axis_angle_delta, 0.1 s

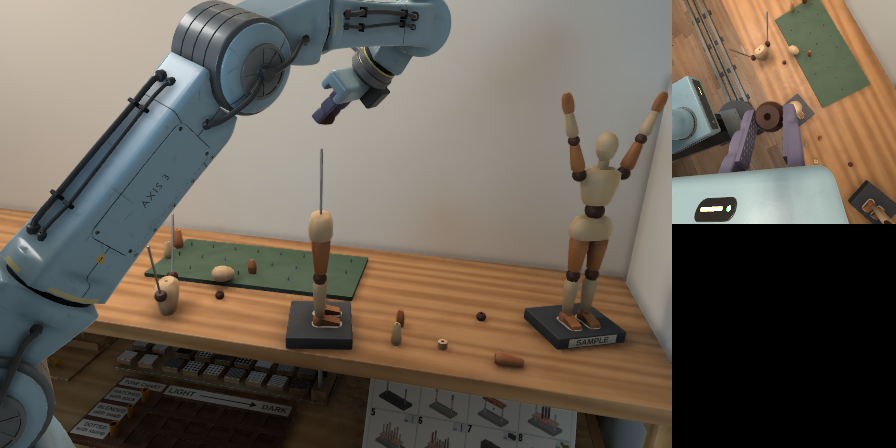R 590 -209 402, 21 67 -71, 96 -29 1, 30. Camera -297 -430 541, 91 22 -34, 24 -97 2

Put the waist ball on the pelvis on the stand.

position: -1.0 -1.1 -2.1; rotation: 0.12 0.52 0.85 0.4; gripper: 2.6
